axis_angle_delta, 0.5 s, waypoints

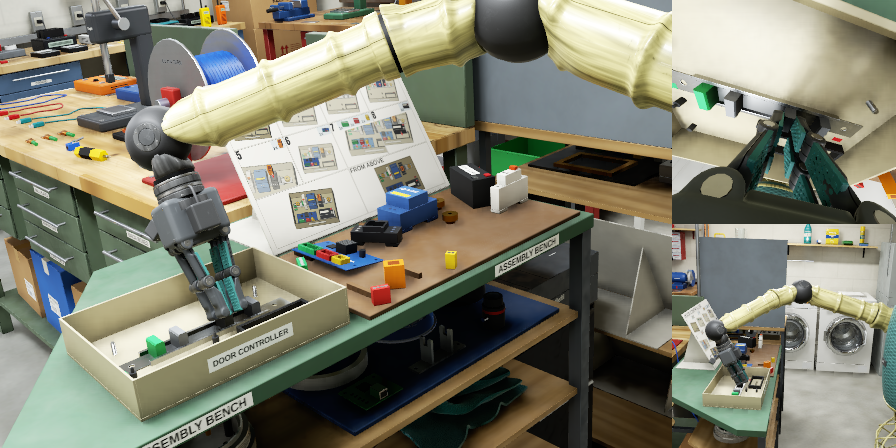R 811 95 45, -45 2 -89, -4 -100 0, 13. Camera -14 570 487, 72 -59 -35, -66 -75 -10

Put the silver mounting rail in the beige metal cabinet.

position: 0.0 0.0 -0.1; rotation: 0.07 -1.00 -0.05 1.4; gripper: 2.4
